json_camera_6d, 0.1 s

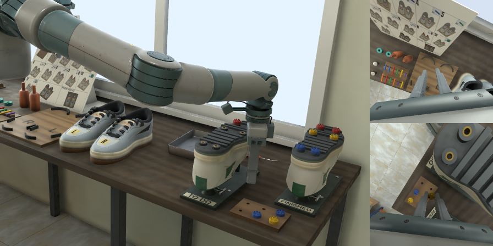R 184 148 1229, -5 94 33, 12 -32 94, 23. L -499 -279 1831, -6 94 33, 100 6 -2, 28. Base. Camera 637, 6 -94 -33
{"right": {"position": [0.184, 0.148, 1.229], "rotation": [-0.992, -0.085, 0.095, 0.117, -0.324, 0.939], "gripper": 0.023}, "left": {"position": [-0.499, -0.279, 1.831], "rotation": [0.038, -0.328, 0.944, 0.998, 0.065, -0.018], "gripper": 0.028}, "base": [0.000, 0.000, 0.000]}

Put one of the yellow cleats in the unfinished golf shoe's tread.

{"right": {"position": [0.186, 0.096, 1.212], "rotation": [-0.917, 0.082, -0.390, -0.394, -0.325, 0.859], "gripper": 0.000}, "left": {"position": [-0.498, -0.279, 1.831], "rotation": [0.038, -0.327, 0.944, 0.998, 0.065, -0.018], "gripper": 0.028}, "base": [0.000, 0.000, 0.000]}
